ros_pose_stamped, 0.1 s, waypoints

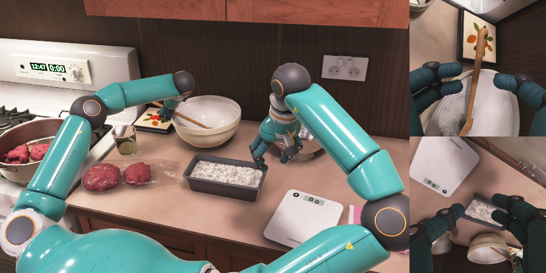R 380 -252 280, 21 15 -97, -54 84 1, 34, tips 0 -26 146, 12 25 146, -12 25 146. L 744 193 182, 54 54 -65, 78 -3 62, 34, tips 0 26 129, 12 -25 130, -12 -25 131. Camera -362 -377 836, 78 31 -54, 33 -94 -6
right_pose: {position: {x: 0.3800, y: -0.2518, z: 0.2802}, orientation: {x: -0.277, y: 0.952, z: 0.042, w: 0.123}}
right_gripper: {position: 0.0336}
right_thumb: {thumb_x: 0.0000, thumb_y: -0.0258, thumb_z: 0.1456}
right_index: {index_x: 0.0115, index_y: 0.0250, index_z: 0.1465}
right_middle: {middle_x: -0.0115, middle_y: 0.0250, middle_z: 0.1465}
left_pose: {position: {x: 0.7441, y: 0.1935, z: 0.1819}, orientation: {x: 0.584, y: 0.695, z: 0.417, w: 0.037}}
left_gripper: {position: 0.0338}
left_thumb: {thumb_x: 0.0000, thumb_y: 0.0263, thumb_z: 0.1290}
left_index: {index_x: 0.0115, index_y: -0.0245, index_z: 0.1304}
left_middle: {middle_x: -0.0115, middle_y: -0.0246, middle_z: 0.1306}

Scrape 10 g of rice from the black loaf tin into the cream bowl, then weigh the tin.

right_pose: {position: {x: 0.4069, y: -0.2428, z: 0.2623}, orientation: {x: -0.238, y: 0.962, z: 0.053, w: 0.123}}
right_gripper: {position: 0.0334}
right_thumb: {thumb_x: 0.0000, thumb_y: -0.0261, thumb_z: 0.1457}
right_index: {index_x: 0.0115, index_y: 0.0246, index_z: 0.1471}
right_middle: {middle_x: -0.0115, middle_y: 0.0245, middle_z: 0.1471}
left_pose: {position: {x: 0.7171, y: 0.1699, z: 0.1869}, orientation: {x: 0.523, y: 0.771, z: 0.359, w: 0.050}}
left_gripper: {position: 0.0330}
left_thumb: {thumb_x: 0.0000, thumb_y: 0.0265, thumb_z: 0.1290}
left_index: {index_x: 0.0115, index_y: -0.0246, index_z: 0.1303}
left_middle: {middle_x: -0.0115, middle_y: -0.0247, middle_z: 0.1305}
